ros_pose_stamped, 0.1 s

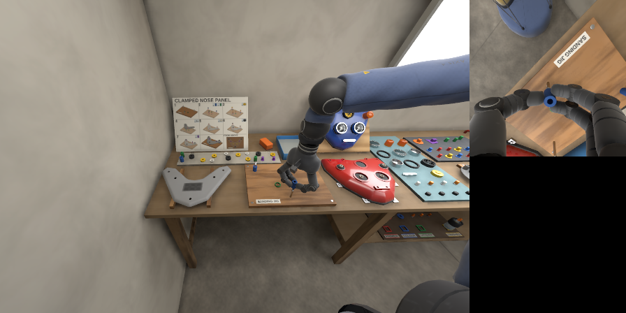R 528 -326 91, 0 1 -100, 83 55 0, 8, tips 0 -16 158, 15 14 159, -15 14 160. Base. Camera 139 -22 600, 76 -13 -64, -17 -99 0
pose: {position: {x: 0.5285, y: -0.3258, z: 0.0911}, orientation: {x: -0.473, y: -0.881, z: -0.002, w: 0.001}}
gripper: {position: 0.0079}
thumb: {thumb_x: 0.0000, thumb_y: -0.0163, thumb_z: 0.1578}
index: {index_x: 0.0152, index_y: 0.0143, index_z: 0.1594}
middle: {middle_x: -0.0152, middle_y: 0.0138, middle_z: 0.1598}
base: {forward: 0.0000, left: 0.0000, turn_left: 0.000}

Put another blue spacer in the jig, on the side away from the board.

pose: {position: {x: 0.5286, y: -0.3257, z: 0.0888}, orientation: {x: -0.473, y: -0.881, z: -0.002, w: 0.001}}
gripper: {position: 0.0042}
thumb: {thumb_x: 0.0000, thumb_y: -0.0142, thumb_z: 0.1567}
index: {index_x: 0.0152, index_y: 0.0133, index_z: 0.1592}
middle: {middle_x: -0.0152, middle_y: 0.0116, middle_z: 0.1590}
base: {forward: -0.0002, left: 0.0001, turn_left: 0.000}
